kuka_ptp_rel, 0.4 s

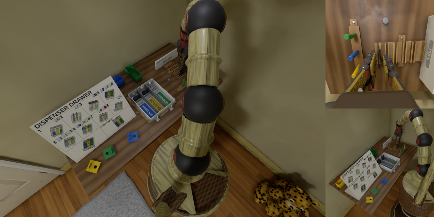R joints 44 29 22 77 1 53 -135, 508 -458 115, 0 2 -100, 100 0 0, 15. Torso joints 203. Base. Camera 27 141 858, 36 -32 -87, -66 -75 0

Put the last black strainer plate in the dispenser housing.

PTP_REL {A1 1.54, A2 1.80, A3 -0.81, A4 -2.35, A5 -0.05, A6 1.34, A7 -1.50}
